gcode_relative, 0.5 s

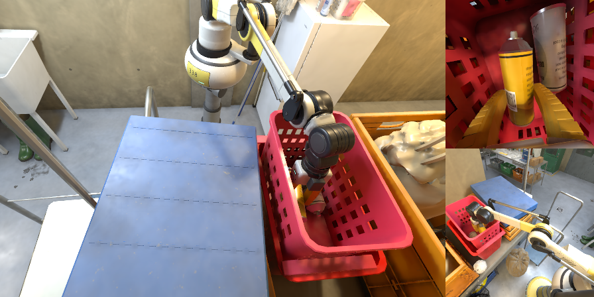R 510 692 211, 12 9 -99, -63 77 0, 57. Camera 892 626 836, -51 -28 -81, -60 80 10

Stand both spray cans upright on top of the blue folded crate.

G91 G1 X-1.4 Y1.8 Z35.4 A0.0 B0.0 C0.0 S47.7
